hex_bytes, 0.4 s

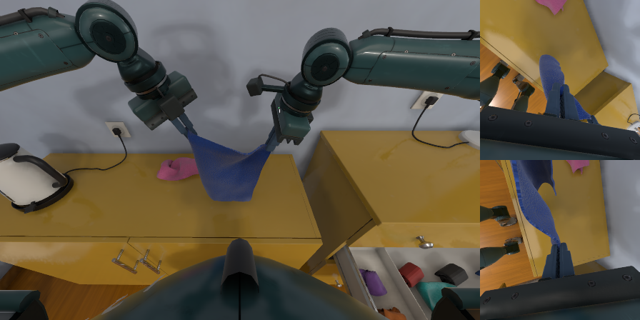R 77 249 322, -23 95 22, -1 -23 97, 3. L -121 216 326, 26 94 23, 74 -35 58, 4. Base. Head 0 43. Camera 798, 0 68 73, 100 0 0

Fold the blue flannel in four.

78582F7517C467C80AFFF7E17F284E7CF8114EAFFF800800800800800
